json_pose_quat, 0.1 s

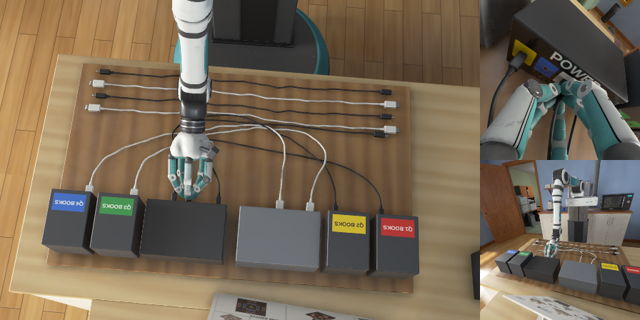R 719 -115 58, 86 0 -50, -16 -95 -26, 6, tips 0 -11 146, 12 -3 147, 6 10 146, -8 8 146, -12 -3 146. Base. Camera 1075 31 1412, -31 -2 -95, -7 100 0
{"arm": {"position": [0.719, -0.115, 0.058], "rotation": [0.076, -0.856, 0.135, -0.492], "gripper": 0.006, "thumb": [0.000, -0.011, 0.146], "index": [0.012, -0.003, 0.147], "middle": [0.006, 0.010, 0.146], "ring": [-0.008, 0.008, 0.146], "little": [-0.012, -0.003, 0.146]}, "base": [0.000, 0.000, 0.000]}

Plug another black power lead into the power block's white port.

{"arm": {"position": [0.726, -0.115, 0.059], "rotation": [0.077, -0.855, 0.133, -0.496], "gripper": 0.011, "thumb": [0.000, 0.006, 0.134], "index": [-0.014, 0.005, 0.127], "middle": [-0.009, -0.012, 0.126], "ring": [0.009, -0.012, 0.127], "little": [0.013, 0.004, 0.127]}}
